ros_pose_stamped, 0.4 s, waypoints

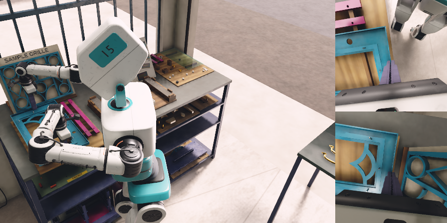R 577 -511 61, 0 1 -100, 49 -87 -1, 3. L 354 -112 63, 0 0 -100, -49 87 0, 3. Base. Camera 66 958 1123, -16 -77 -61, -99 17 4
right_pose: {position: {x: 0.5770, y: -0.5109, z: 0.0614}, orientation: {x: -0.968, y: -0.252, z: 0.001, w: 0.003}}
right_gripper: {position: 0.0027}
left_pose: {position: {x: 0.3543, y: -0.1118, z: 0.0630}, orientation: {x: -0.252, y: 0.968, z: 0.000, w: 0.001}}
left_gripper: {position: 0.0027}
base: {forward: 0.0000, left: 0.0000, turn_left: 0.000}

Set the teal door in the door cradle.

right_pose: {position: {x: 0.5426, y: -0.4890, z: 0.1215}, orientation: {x: -0.976, y: -0.216, z: 0.000, w: 0.001}}
right_gripper: {position: 0.0003}
left_pose: {position: {x: 0.3511, y: -0.0732, z: 0.1237}, orientation: {x: -0.211, y: 0.977, z: -0.001, w: 0.001}}
left_gripper: {position: 0.0002}
base: {forward: -0.0001, left: 0.0000, turn_left: 0.000}
